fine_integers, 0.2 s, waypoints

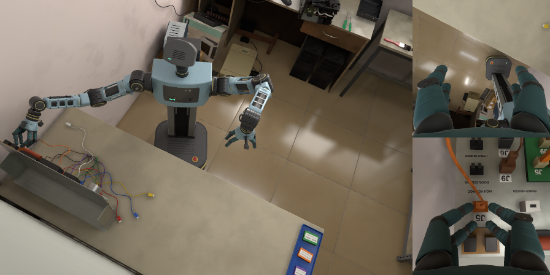R 429 -795 259, 79 -33 -51, 39 92 1, 24, tips 19 -20 130, 19 20 130, -19 16 131, -19 -16 130. L 455 297 461, 0 0 -100, 0 -100 0, 112, tips 19 66 131, 19 -66 131, -19 -66 131, -19 66 131. Base. Camera 1098 37 1730, -46 7 -89, -2 100 8
42939,-79543,25883,4241,20676,-2358,2385,1928,-2036,12970,1857,1969,13042,-1857,1589,13059,-1857,-1568,13022,45472,29741,46099,-31407,-21,39,11170,1857,6610,13105,1857,-6606,13105,-1857,-6606,13105,-1857,6613,13102,0,0,0

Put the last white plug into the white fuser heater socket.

37996,-77235,26321,6145,19712,-3922,2809,1850,-2264,13115,1857,2084,13037,-1857,2163,13048,-1857,-2168,13022,45421,29777,46108,-31423,-21,30,11170,1857,6610,13105,1857,-6606,13105,-1857,-6606,13105,-1857,6614,13102,14,-9,4
